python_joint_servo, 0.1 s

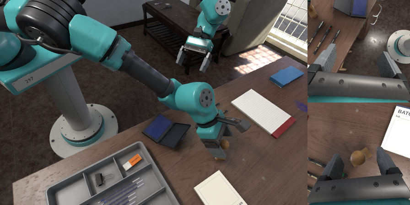R joints -15 78 60 -83 21 -103, 914 40 66, 66 7 -75, 10 -100 0, 75. L joints 8 48 82 32 54 55, 681 237 142, 8 -70 -71, -99 5 -16, 94. Camera 869 -302 551, -36 54 -76, 81 58 4
right.servo_j([-0.262, 1.368, 1.047, -1.452, 0.369, -1.795])
right.gripper.move(0.075)
left.servo_j([0.138, 0.833, 1.430, 0.552, 0.934, 0.960])
left.gripper.move(0.094)

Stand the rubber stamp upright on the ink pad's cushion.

right.servo_j([-0.263, 1.406, 0.980, -1.382, 0.375, -1.875])
right.gripper.move(0.052)
